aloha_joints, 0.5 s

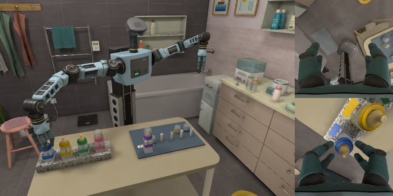R joints 57 102 -84 47 -67 75 114, 188 -775 140, 0 0 -100, 99 15 -1, 49, tips 18 -31 131, 19 34 131, -19 35 131, -19 -33 131. L joints 130 70 -106 99 -73 110 -29, 428 363 369, 0 0 -100, 52 -86 0, 112, tips 19 66 131, 19 -66 131, -19 -66 131, -19 66 131. Torso joints 721. Base. Camera 1104 -968 757, -62 66 -42, 73 69 0
[2.266, 1.217, -1.842, 1.725, -1.273, 1.912, -0.502, 1.00, 0.019, 0.066, 0.131, 0.019, -0.066, 0.131, -0.019, -0.066, 0.131, -0.019, 0.066, 0.131, 0.996, 1.775, -1.467, 0.825, -1.171, 1.318, 1.993, 0.44, 0.018, -0.031, 0.131, 0.019, 0.034, 0.131, -0.019, 0.035, 0.131, -0.019, -0.033, 0.131, 0.721, 0.000, 0.000, 0.000]

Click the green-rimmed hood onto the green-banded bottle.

[2.267, 1.215, -1.842, 1.722, -1.272, 1.914, -0.503, 1.00, 0.019, 0.066, 0.131, 0.019, -0.066, 0.131, -0.019, -0.066, 0.131, -0.019, 0.066, 0.131, 1.046, 1.963, -1.258, 1.256, -1.331, 1.464, 1.964, 0.43, 0.018, -0.032, 0.131, 0.019, 0.032, 0.131, -0.019, 0.033, 0.131, -0.019, -0.033, 0.131, 0.720, 0.000, 0.000, 0.000]
